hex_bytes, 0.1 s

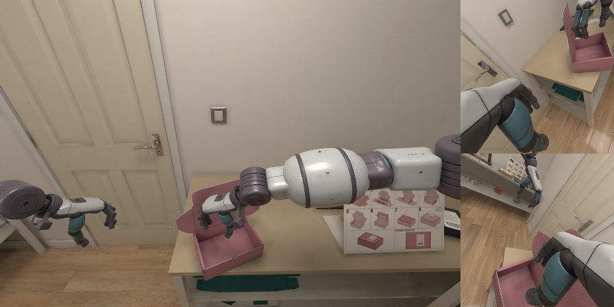R -46 556 413, 0 100 0, -89 0 47, 63, tips 22 16 153, 29 99 154, 6 99 154. L -453 558 399, -3 100 -8, -46 -9 -88, 62, tips 21 -17 154, 30 -99 155, 6 -99 155. Base. Camera 1542, 0 52 85, 100 0 0

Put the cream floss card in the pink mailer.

80080080080080080079180080080080080080080080080080080080080080080078A8008008008008008008008008007F0769820
